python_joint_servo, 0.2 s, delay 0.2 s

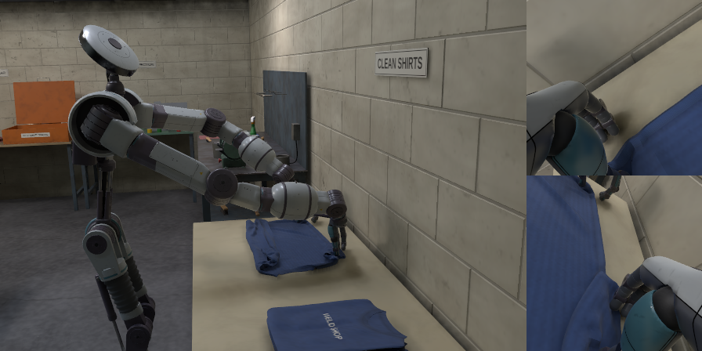R joints 63 11 -30 30 63 -63 -72, 888 -172 23, 6 -5 -100, 42 91 -2, 56, tips 22 19 153, 30 96 154, 6 97 154. L joints 88 33 -121 66 60 -30 63, 849 259 22, -3 0 -100, -100 0 3, 54, tips 21 -21 153, 30 -95 155, 6 -95 155. Torso joints 568. Base. Camera 344 -2078 774, 12 97 -22, 99 -13 -3
right.servo_j([1.096, 0.198, -0.524, 0.525, 1.108, -1.100, -1.261])
right.gripper.move(0.056)
right.move_thumb(0.022, 0.019, 0.153)
right.move_index(0.030, 0.096, 0.154)
right.move_middle(0.006, 0.097, 0.154)
left.servo_j([1.538, 0.572, -2.108, 1.150, 1.039, -0.519, 1.095])
left.gripper.move(0.054)
left.move_thumb(0.021, -0.021, 0.153)
left.move_index(0.030, -0.095, 0.155)
left.move_middle(0.006, -0.095, 0.155)
torso.move(0.568)
base.move(0.000, 0.000, 0.000)

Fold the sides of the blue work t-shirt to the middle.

right.servo_j([1.096, 0.199, -0.523, 0.525, 1.108, -1.100, -1.262])
right.move_thumb(0.022, 0.019, 0.154)
right.move_index(0.031, 0.097, 0.155)
left.servo_j([1.535, 0.570, -2.106, 1.145, 1.036, -0.516, 1.095])
left.move_thumb(0.021, -0.020, 0.153)
left.move_middle(0.006, -0.096, 0.155)
